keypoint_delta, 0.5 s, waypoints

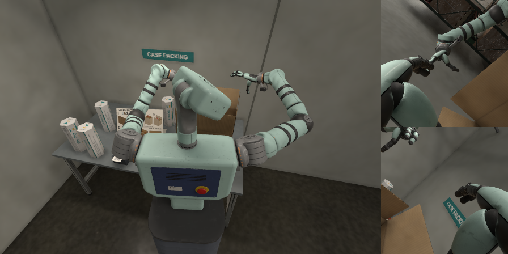R 285 489 969, -48 82 32, -69 -57 45, 81, tips 13 -31 89, 18 110 90, 4 111 91. L 4 488 940, 57 82 -3, -82 57 4, 81, tips 13 31 89, 18 -110 90, 4 -111 91. Base. Camera 1157, 0 64 77, 100 0 0

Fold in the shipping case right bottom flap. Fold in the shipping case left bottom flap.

R495535506498500498496499493t500500500i500500500m500500500 L508534503499499496498500485t500500500i500500501m500500501 B500500500
